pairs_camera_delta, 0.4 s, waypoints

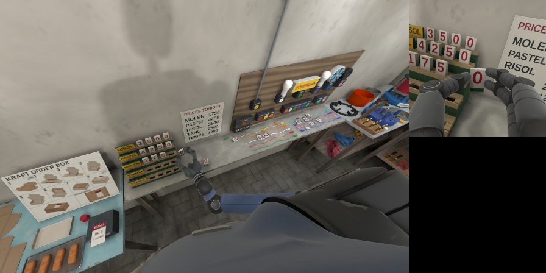R -142 106 869, -55 -63 55, 83 -51 24, 28, tips 0 -26 175, 15 25 177, -15 25 177. Base. Head -21 49. Camera 885, 0 -66 -75

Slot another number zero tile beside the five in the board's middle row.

position x=-59 y=+0 z=-9 rotation rx=-2.8 ry=-1.4 rz=+14.7 grip=-14 thumb thumb_x=+0 thumb_y=+13 thumb_z=-4 index index_x=+0 index_y=-9 index_z=-2 middle middle_x=+0 middle_y=-11 middle_z=-3 | base forward=+0 left=+1 turn_left=+0.0 | head pan=+0.2 tilt=+0.0
